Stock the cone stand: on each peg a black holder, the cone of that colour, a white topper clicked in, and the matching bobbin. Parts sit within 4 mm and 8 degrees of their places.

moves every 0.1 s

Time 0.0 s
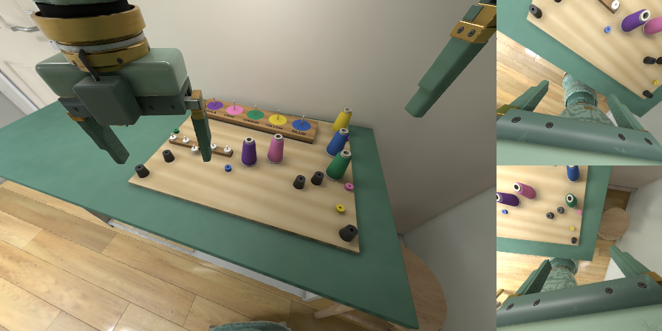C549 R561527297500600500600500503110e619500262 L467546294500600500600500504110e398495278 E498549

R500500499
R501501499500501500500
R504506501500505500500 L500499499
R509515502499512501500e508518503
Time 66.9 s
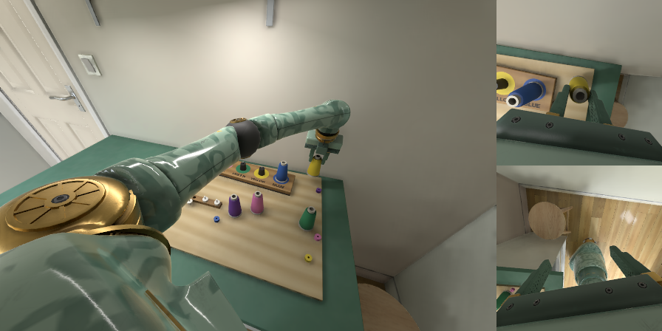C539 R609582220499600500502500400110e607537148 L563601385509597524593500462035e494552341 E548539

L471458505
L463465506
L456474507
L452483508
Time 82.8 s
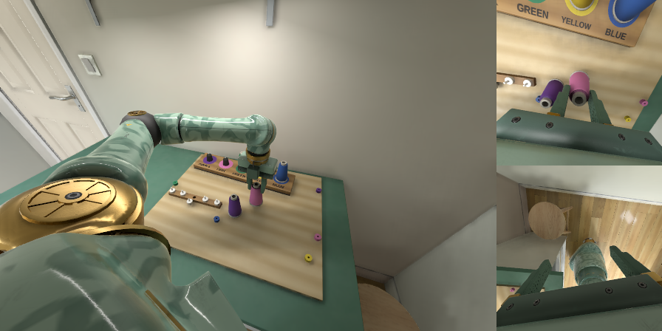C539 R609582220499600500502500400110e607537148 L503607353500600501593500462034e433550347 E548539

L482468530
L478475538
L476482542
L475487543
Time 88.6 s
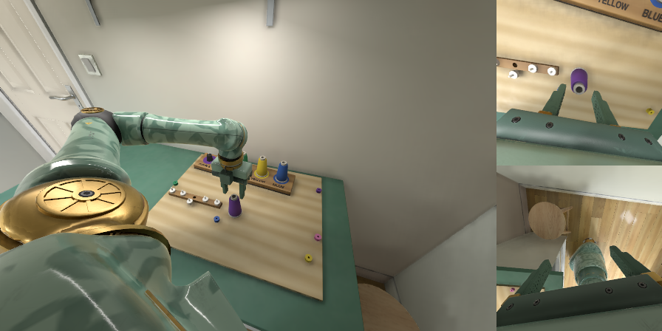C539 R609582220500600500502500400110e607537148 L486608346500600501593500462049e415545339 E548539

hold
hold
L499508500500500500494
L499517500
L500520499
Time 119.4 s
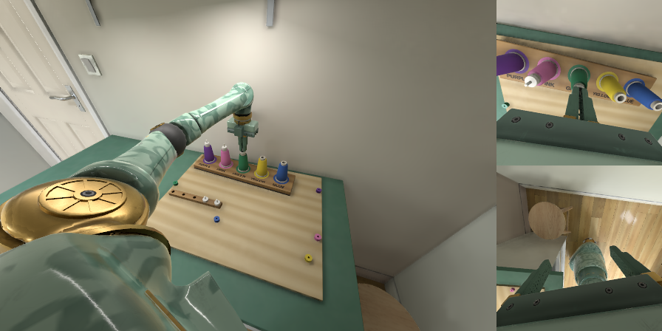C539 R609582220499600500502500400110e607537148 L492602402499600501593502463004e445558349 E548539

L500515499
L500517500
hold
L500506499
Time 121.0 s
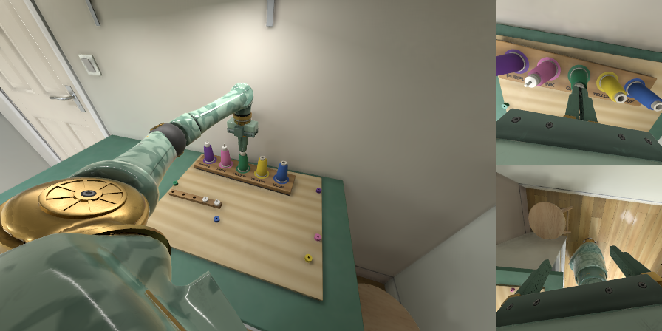C539 R609582220500600500502500400110e607537148 L492602402499600501593502463004e445558349 E548539

hold
hold
L500501500500500500522
hold
hold
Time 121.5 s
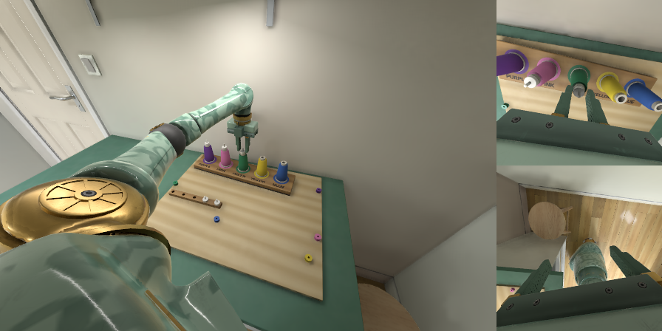C539 R609582220499600500502500400110e607537148 L492602402499600501593502463026e445558348 E548539

hold
L499495499
L499489499
L492486491
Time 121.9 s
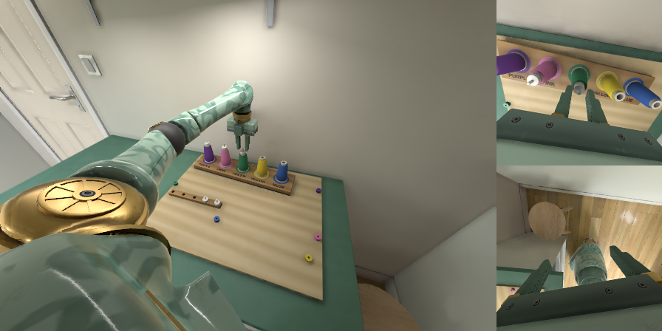C539 R609582220500600500502500400110e607537148 L492600402499600501593502463026e445557349 E548539

L482487477
L472491466
L468496460
L467500457
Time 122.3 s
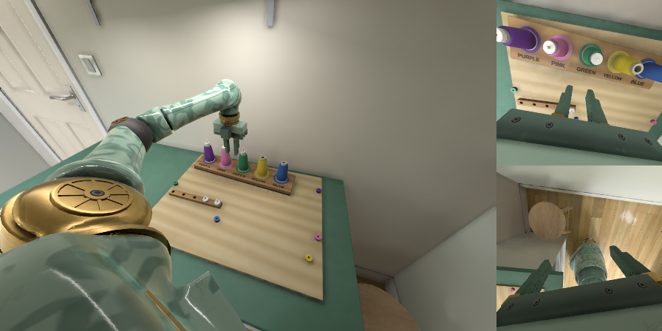C539 R609582220499600500502500400110e607537148 L480597387499600502593502462026e426552344 E548539

L467503457
L467507458
L467511458
L469517460
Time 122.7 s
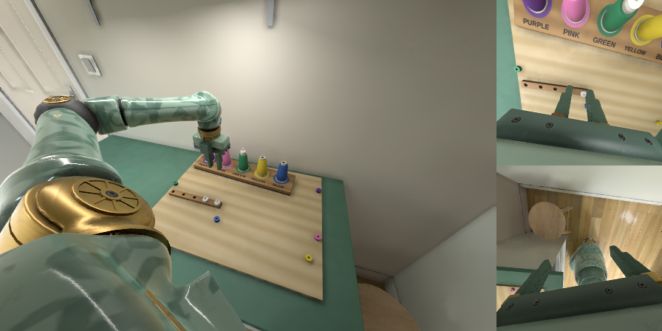C539 R609582220499600500502500400110e607537148 L468600371499600502593502462026e407537334 E548539

L471525464
L477533471
L484538480
L491535489
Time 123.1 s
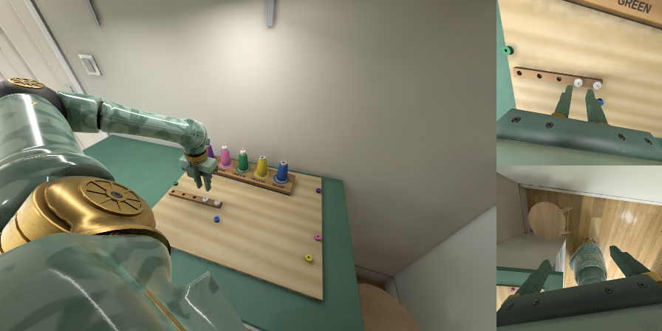C539 R609582220499600500502500400110e607537148 L457615358499600501592501462026e401528327 E548539

L497526496
L499514498
L499505499
hold
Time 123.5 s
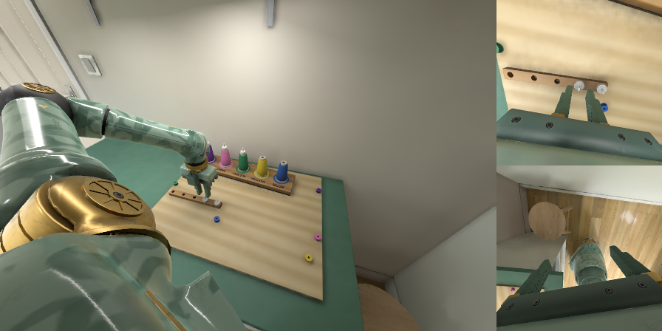C539 R609582220500600500502500400110e607537148 L457621357499600500592501462026e402530328 E548539

hold
hold
L500505500500500500494
L500510500
L500512500
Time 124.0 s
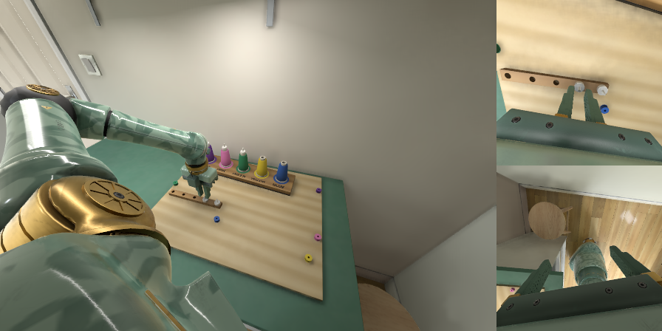C539 R609582220500600500502500400110e607537148 L457623357499600500592501462020e402531329 E548539

L500510500
L500506499
hold
hold
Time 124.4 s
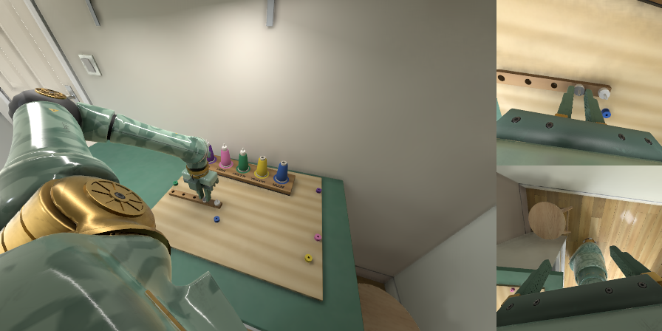C539 R609582220500600500502500400110e607537148 L457626357499600500592501462020e403533330 E548539

hold
L500500500500500500480
hold
hold
hold
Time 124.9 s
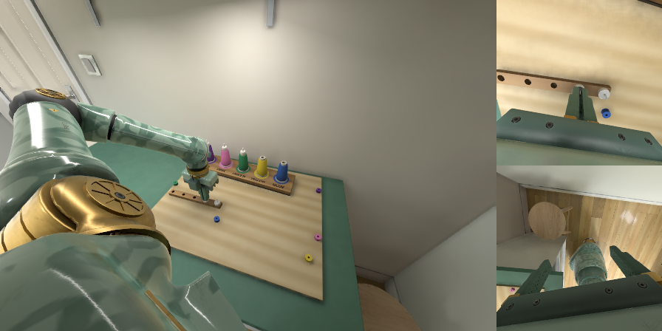C539 R609582220500600500502500400110e607537148 L457626357499600500592501462004e403533330 E548539

L499496500
L499489500
L501478500
L502465501e493489491
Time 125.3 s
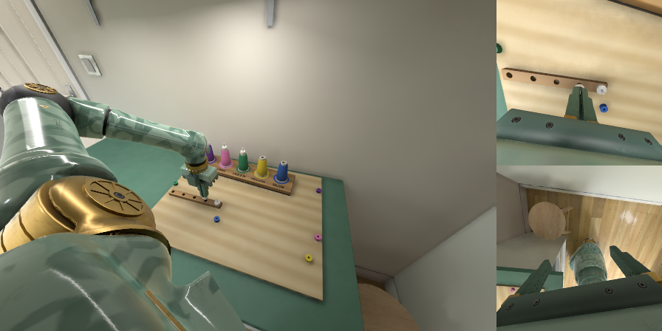C539 R609582220500600500502500400110e607537148 L457619357499600501592501462004e402530329 E548539

L506458504
L513457508
L521461513
L528466518
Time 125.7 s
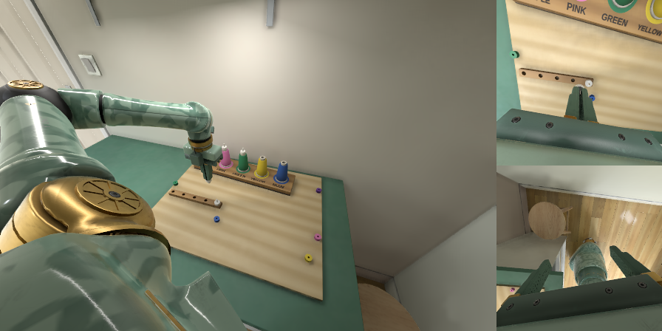C539 R609582220500600500502500400110e607537148 L464601362499600501592501462004e402529328 E548539

L534473522
L537480524500500499500
L539486525
L541489526500500500500
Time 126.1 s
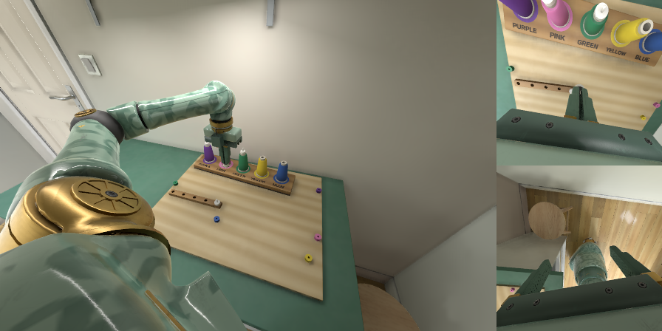C539 R609582220500600500502500400110e607537148 L480593372500600500593500462004e414545339 E548539

L542493527
L542496527
L542498526
L542499526
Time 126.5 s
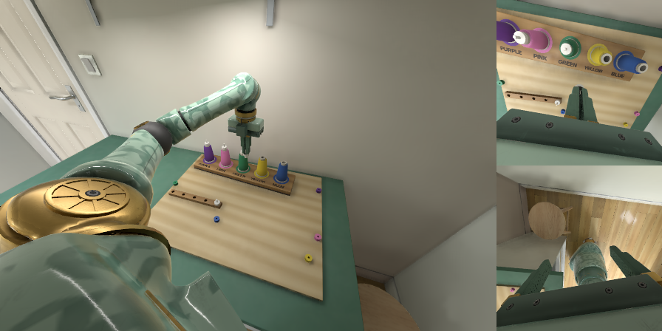C539 R609582220500600500502500400110e607537148 L498591384499600500593501463004e437556347 E548539

L541502525
L540507524502500500500
L530511518
L515514509
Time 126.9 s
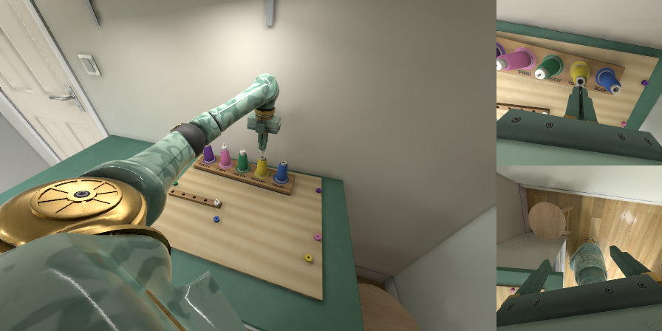C539 R609582220500600500502500400110e607537148 L512594394499600501593501463004e458558349 E548539

L504512502
L500506500500500500500
hold
hold
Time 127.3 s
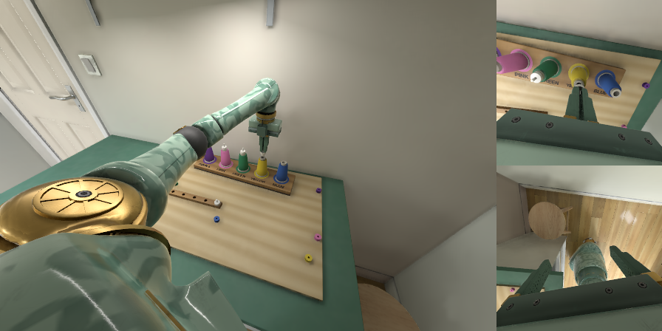C539 R609582220499600500502500400110e607537148 L512597394499600501593501463004e459560349 E548539

hold
hold
L499502499
L499505499
L499506499
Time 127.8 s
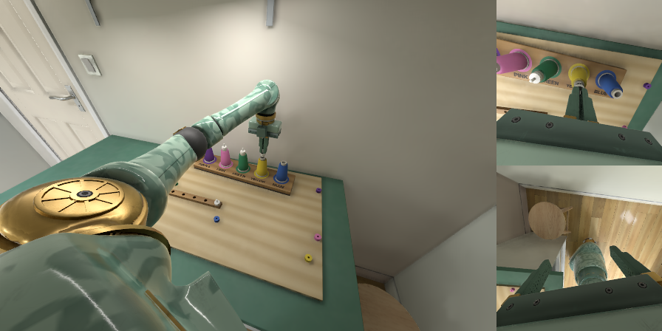C539 R609582220499600500502500400110e607537148 L512598394499600501593502463004e459561349 E548539

L500507499
L500509500
L500510500
L500513499
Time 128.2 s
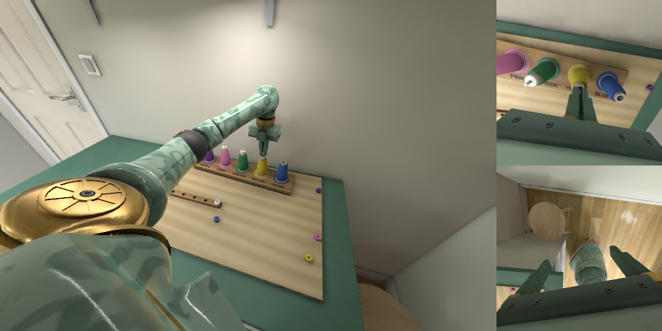C539 R609582220500600500502500400110e607537148 L512602394499600502593501463004e459563348 E548539

L499516499
L499518499
hold
L500507499
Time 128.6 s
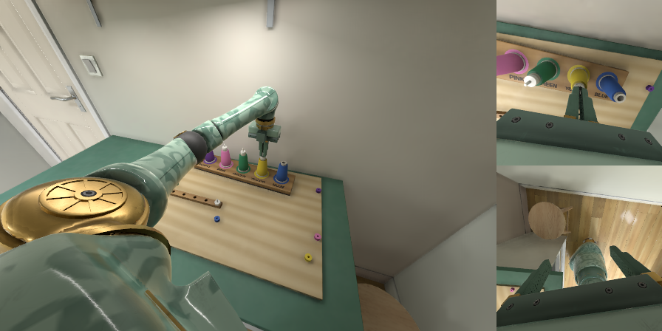C539 R609583221500600500502500400110e607537149 L513602395500600503593501463004e459563349 E548539

L499496499
L500492500
L499492500
hold
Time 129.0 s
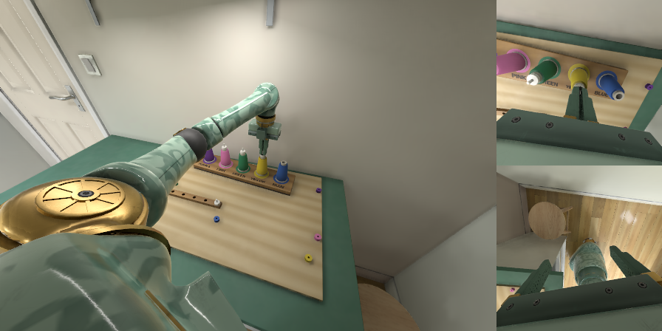C539 R609582220500600500502500400110e607537148 L512600394499600501593501463004e459562349 E548539

hold
L500499500
hold
L500499499
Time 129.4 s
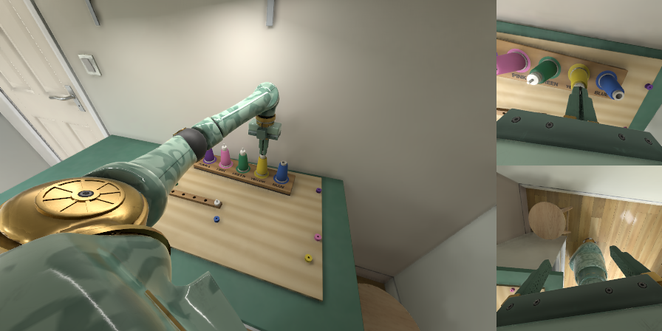C539 R609582220500600500502500400110e607537148 L512600394499600501593501463004e459561348 E548539

L499504500
L499508500
L499506500
hold
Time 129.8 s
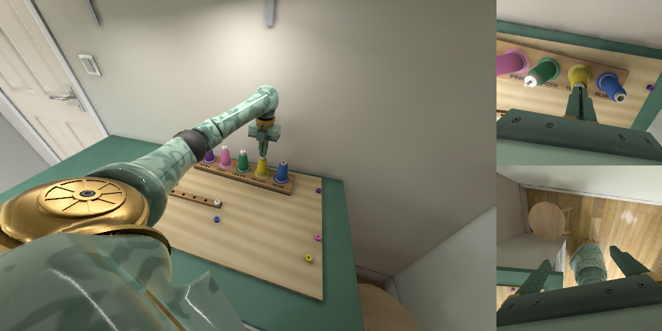C539 R609582220500600500502500400110e607537148 L512602394499600501593501463004e459563348 E548539

hold
hold
L499501500500500500522
hold
hold
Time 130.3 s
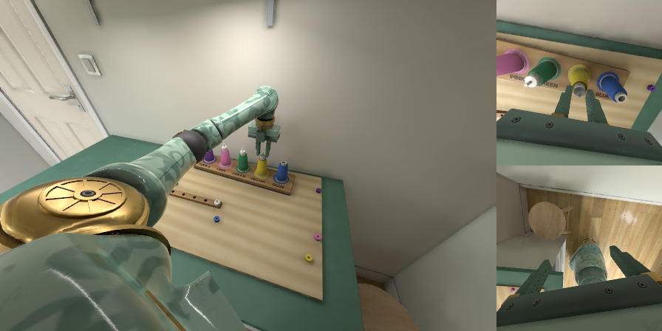C539 R609582220499600500502500400110e607537148 L512602394499600502593501463026e458563348 E548539

hold
L500496499
L500489499
L493483494
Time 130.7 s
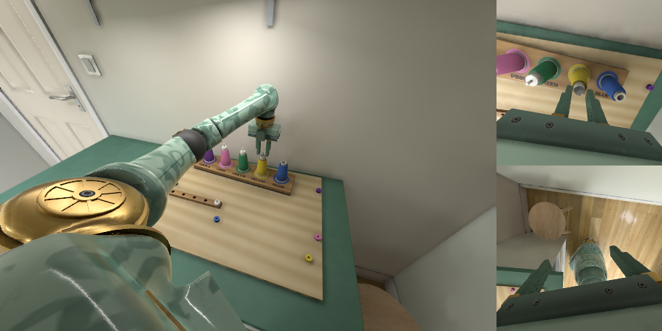C539 R609582220499600500502500400110e607537148 L512600394499600502593501463026e458562348 E548539

L482481484
L472485475
L466492469e452495495
L464497467e450494491
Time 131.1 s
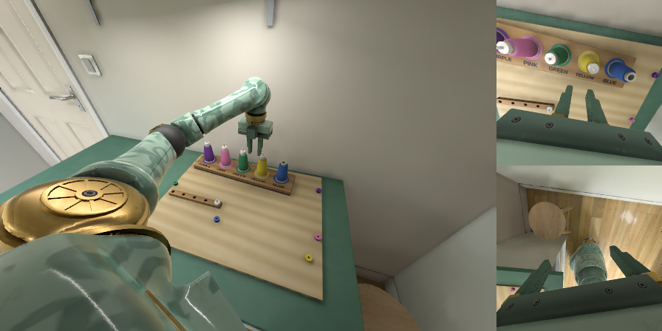C539 R609582220499600500502500400110e607537148 L502594384499600502593501463026e442559348 E548539

L463500467e449489488
L463503466e451484486
L464506466
L465510467
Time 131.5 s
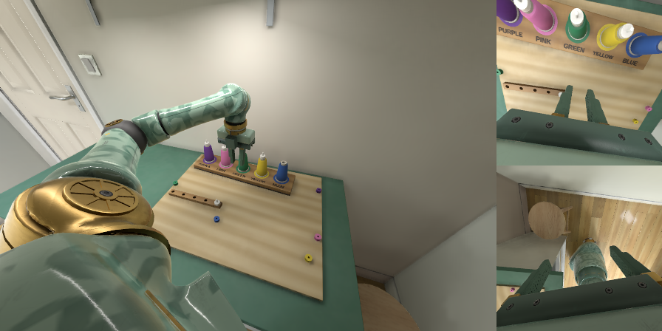C539 R609582220499600500502500400110e607537148 L486595370499600502593501462026e421552342 E548539

L466514469
L468521471
L472529474
L479535480
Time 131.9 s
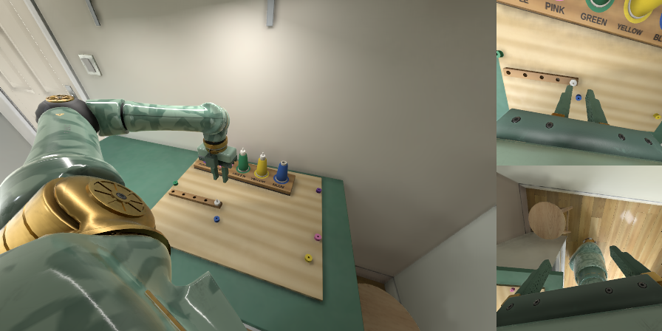C539 R609582220499600500502500400110e607537148 L473605357499600501592501462026e407535333 E548539

L486539487
L492535493
L497525497
L499514499
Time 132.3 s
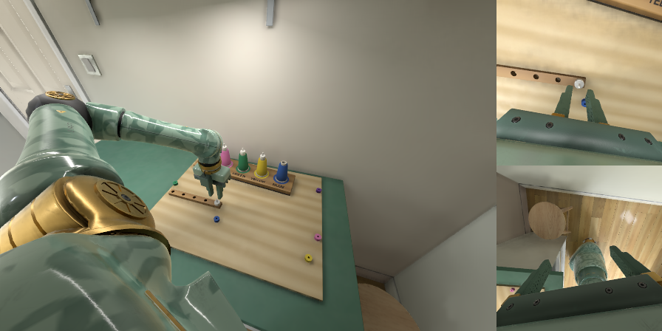C539 R609582220499600500502500400110e607537148 L469619353499600500592501462026e406535333 E548539

L500505500
hold
hold
L500505500500500500494
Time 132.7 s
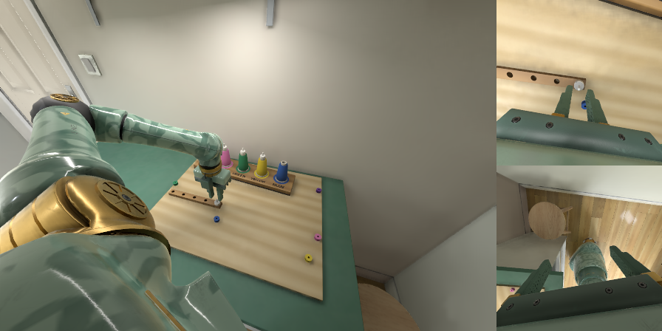C539 R609582220500600500502500400110e607537148 L469621353500600500592501462026e406536333 E548539

L500510500
L500512500
L500511500
L500506500500500500500
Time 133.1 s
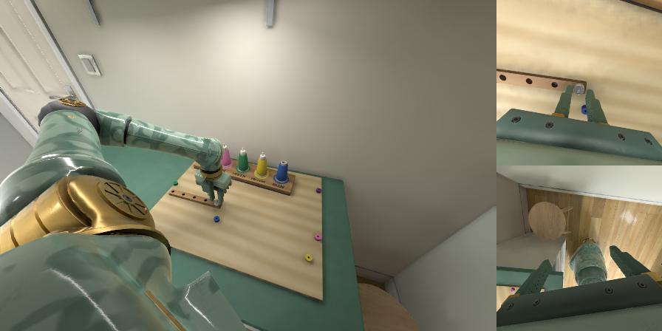C539 R609582220500600500502500400110e607537148 L469625353499600500592501461026e407539334 E548539

hold
hold
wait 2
L499500500500500500480
hold
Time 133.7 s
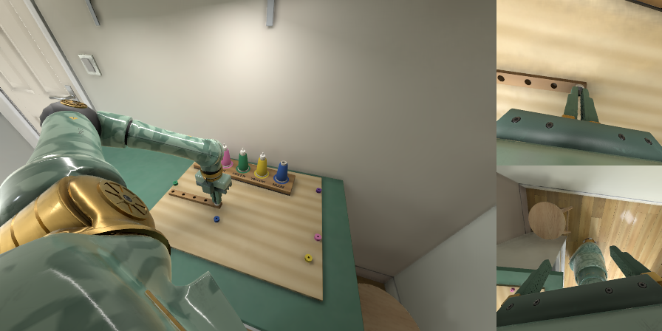C539 R609582220500600500502500400110e607537148 L469626353499600500592501461004e407539334 E548539

hold
hold
L500496500
L500489500
L501478500
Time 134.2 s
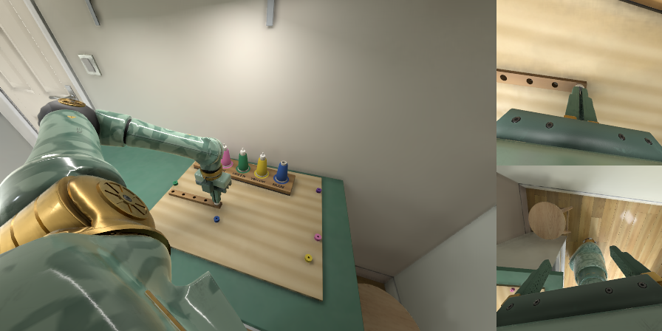C539 R609582220499600500502500400110e607537148 L469624353499600500592501462004e407538334 E548539

L502465501
L508457503
L517455507
L526459512
